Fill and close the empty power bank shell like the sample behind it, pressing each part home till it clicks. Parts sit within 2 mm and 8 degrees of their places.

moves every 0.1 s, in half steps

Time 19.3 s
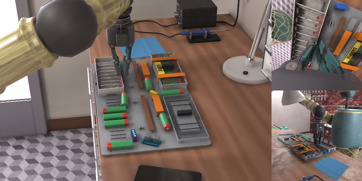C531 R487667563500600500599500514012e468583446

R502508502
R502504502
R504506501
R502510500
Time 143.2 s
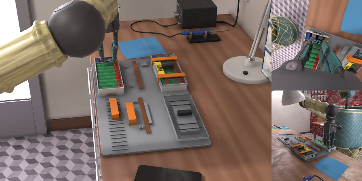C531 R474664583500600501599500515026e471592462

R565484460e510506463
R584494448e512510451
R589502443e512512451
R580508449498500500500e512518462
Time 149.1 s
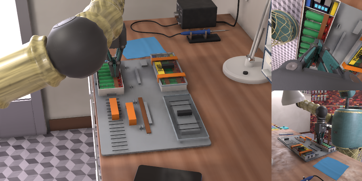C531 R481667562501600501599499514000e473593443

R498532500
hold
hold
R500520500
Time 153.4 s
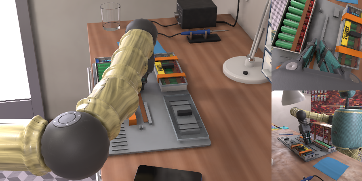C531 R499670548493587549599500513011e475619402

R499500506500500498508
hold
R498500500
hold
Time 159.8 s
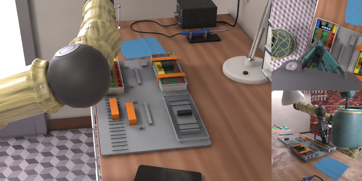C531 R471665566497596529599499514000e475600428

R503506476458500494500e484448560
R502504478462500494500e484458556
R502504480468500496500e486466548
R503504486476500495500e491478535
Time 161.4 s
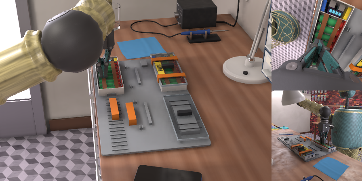C531 R472667561501600501599499514000e472589442

R500492502e498498500
R502478498500502500500e496490497
R515472485500514500500e495486485
R535476468500526500523e494486470
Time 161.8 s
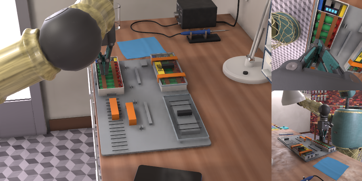C531 R474663559501600500600499507000e471588440

R559486449500544500500e492488451
R575494434500556500500e492490441
R581498425500562500500e490492437
R585498423500564500500e490490439
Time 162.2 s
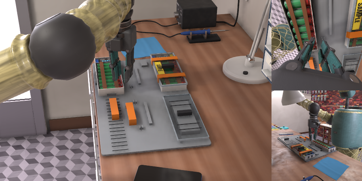C531 R490662544501600501594500466023e469586428

R585498424500564500500e489492445
R585498424500564500500e488492449
R585498424500566498500e489496455
R585498424500566498500e490496459
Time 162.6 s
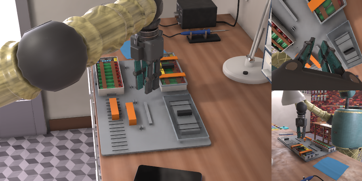C531 R509662527501600501567500426023e467584417

R585498425500564500500e491498465
R584498427500562500500e492498472
R580502431498558500500e495500476
R570506437498554498500e498502481
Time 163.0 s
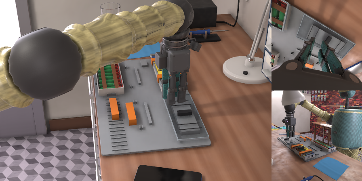C531 R527662512500600501528500404023e465585410

R548514457500538498500
R525518477500520500500
R509512494498508500500
hold
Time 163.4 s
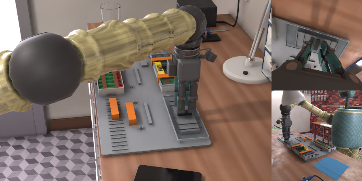C531 R532665507501600500513500401023e466586408

hold
hold
hold
hold
hold
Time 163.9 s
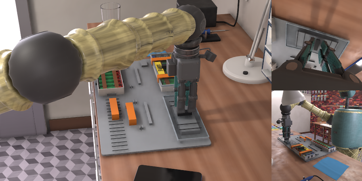C531 R532665507501600500514500401023e465586409

R500510500
R498520500
R498520500
R500512500
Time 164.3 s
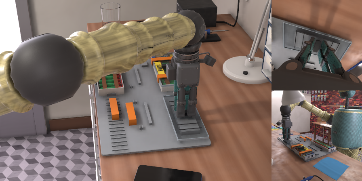C531 R532668507501600500514500401023e466586409

R500506502
R500504502
R500502500500498500500
R500500500500498500477
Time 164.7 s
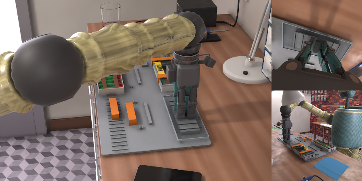C531 R532669507501600500514500401023e466587409

hold
hold
hold
R498496500
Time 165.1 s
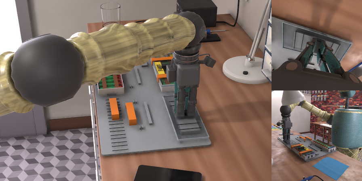C531 R532669507501600500515500401013e466587409

R498480500e497498495
R497462504
R484456519
R466460538
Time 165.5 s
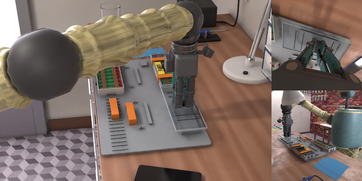C531 R529661510501600500514500401013e465584409

R445476560500500502500e496478532
R429490575e500482541
R422496582497500504500e500480549
R420496582e499480555
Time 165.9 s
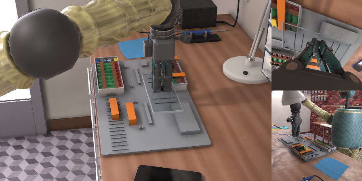C531 R514659526499600499514499401013e464579418

R422498582e499482557
R422498584500500502500e498482559
R422496584499500504500e497482563
R420498584e495484566
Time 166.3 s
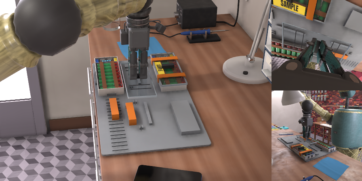C531 R497659544498600498514498401013e464575431

R420498584500500502500e495486566
R422498582500500502500e494488570
R429502577499500504500e492490568
R435508568e493496562
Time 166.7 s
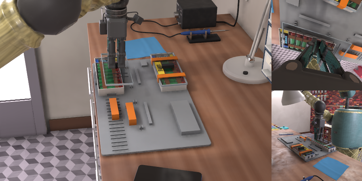C531 R481659561496600497515497401013e462572446

R456512546e497500542
R477516524e501506523
R492512509
hold
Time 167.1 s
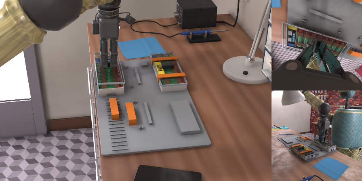C531 R477662566496600497514498401013e462573453

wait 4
R500500500
hold
hold
R500506500
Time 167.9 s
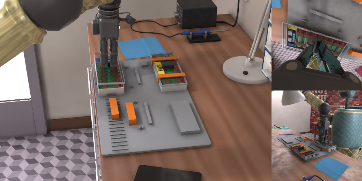C531 R477662566496600497515498401013e462573453

R502510500498500500500
R502510500
R500508500
R496504497
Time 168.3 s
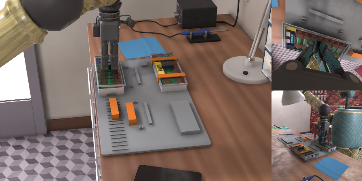C531 R477664566496600496514497401013e462573453

R495502495
R497502495502500498500
R498504498503500495500
R498504498504500493500
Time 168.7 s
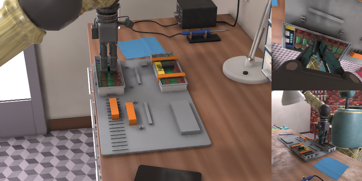C531 R476665565499600499515499401013e462572452

R498506500503502495500
R500512500
R502518500
R502524500e507512504
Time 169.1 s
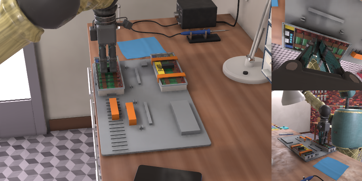C531 R476666565501600500514500401013e461571452

R502532500500500500500e509516504
R502532500e507514504
Re507512504
hold
hold
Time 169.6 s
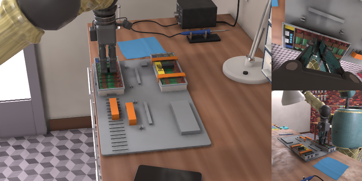C531 R476666565501600500514500401013e462572451

R502518500
R502504500500500500510
R502502500500500500506
hold
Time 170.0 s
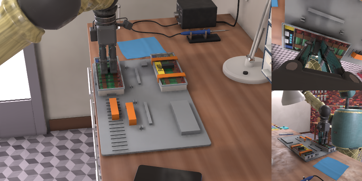C531 R476666565501600500514500401024e461572451

hold
R500498500
R500488500
R501480496
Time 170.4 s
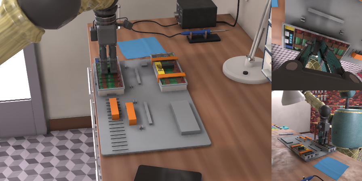C531 R476665565501600500514500401019e461571451

R502480482e498496479
R504488462500500500540e500498461
R509496435500500500540e500496439
R514500413500500500540e498496418
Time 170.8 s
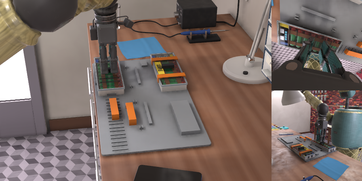C531 R477662557501600500514500401038e460570443

R514502401500500500540e497498405
R515506397500500502534e493500403
R515506395e489502402
R513506397e485506403
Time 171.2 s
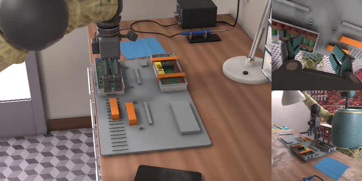C531 R481663535500600501514501401095e459570422

R513508405e485508413
R513512417e487510426
R507518446e494510452
R504520472
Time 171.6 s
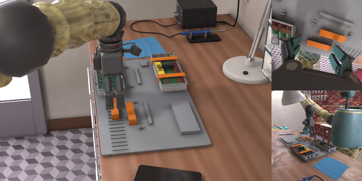C531 R483666518500600501514501401095e456572406

R502512490
R500504500
R500500502
hold
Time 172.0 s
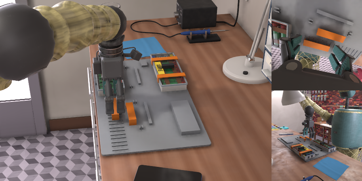C531 R483668516500600500514500401095e456573405

hold
hold
R500510500500498500500
R500520500
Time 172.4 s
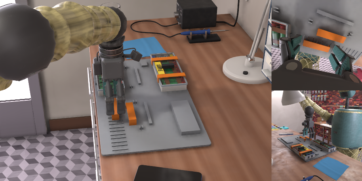C531 R483669516500600500515500401095e457573405

R500520500
R500514502
hold
R498504500500500498481
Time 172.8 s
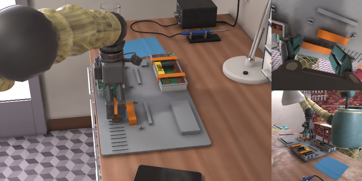C531 R483672517500600500515500401095e458574406

hold
hold
hold
R500494502
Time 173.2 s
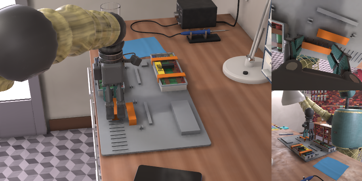C531 R483672516501600500515500401086e457573406

R500472500e495496493
R500452502500498500500e489490492
R500450512500486502500e494492501
R497460526500470502500e503500513
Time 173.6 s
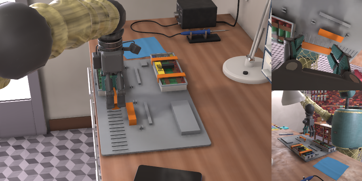C531 R483663518500600500522500403086e456572405

R496478540500450502500e518514524
R493490552500434502500e530526535
R494496558499426504500e534532542
R492500560501424504500e534534546
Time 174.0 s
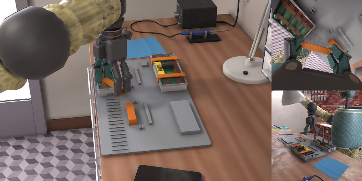C531 R482660529498600499566501425086e461576412

R492500560502424502500e532536545
R492498558504424503500e530536545
R494498560504422503500e529538549
R494500560504424503500e527536548
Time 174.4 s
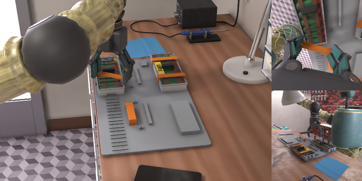C531 R480660542496600500596504473086e468584422

R493504556504430503500e523534548
R493506545504438503500e520534541
R494512531502458502500
R498514518502476500500
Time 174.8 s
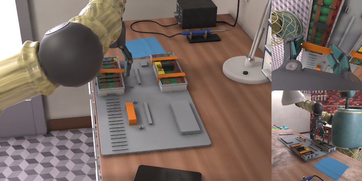C531 R479662550494600499599506512086e472591431

R498512508
hold
R500500500500500500500
hold
hold
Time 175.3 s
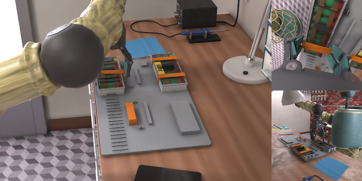C531 R479663551494600500599506515086e473592432

hold
hold
R498506498498500500500
R498510498496500499500
R498510500
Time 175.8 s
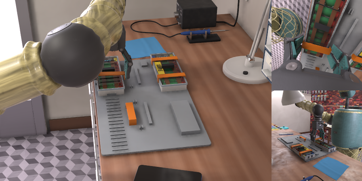C531 R479665551495600498599505514086e473592433

R498508500
R496506499
R496504499
R496506501501500496500
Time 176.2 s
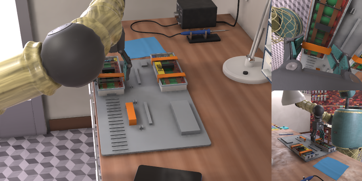C531 R478666551495600498599505514086e473592433

R498510502502500492500
R498514500502500492500e500502498
R500518500501500494500e502506498
R500514500501500496500e502504500
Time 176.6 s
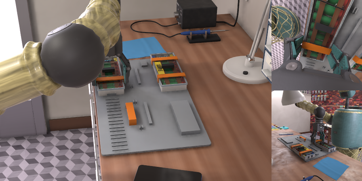C531 R478669551500600499599500514086e473592433

hold
hold
hold
R500502500500500500510
R500502500500500500506
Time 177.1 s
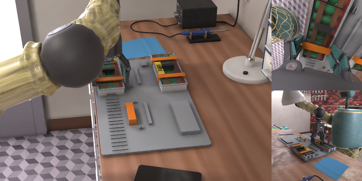C531 R478669551501600499599499514087e473592432

hold
hold
R500494500
R500480500
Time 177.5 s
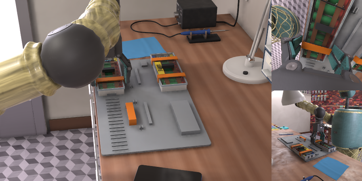C531 R478669551501600499599499514092e473592432

R500466500
R500472500
hold
hold
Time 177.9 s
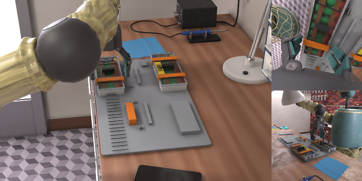C531 R478664551501600499599499515092e471589432

R500502500498500500460
R498500502498500500460
R498500502500500500460
R500500500
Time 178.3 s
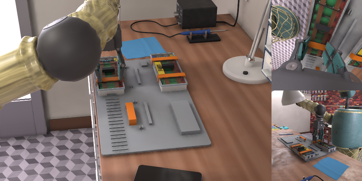C531 R478664551501600499599499514047e471589433

hold
R500502500502500500500e505510497
R500506502
R500512500502502500500
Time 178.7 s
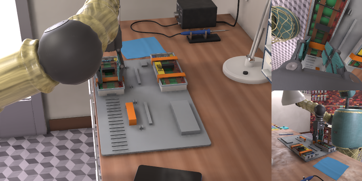C531 R478665551501600500599499514048e472590432

R500516500
R498524500
R500532500
R500532500
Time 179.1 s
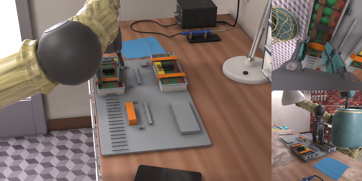C531 R478666551501600501599499514049e472590432

hold
hold
R500520500e506516501
R500510500
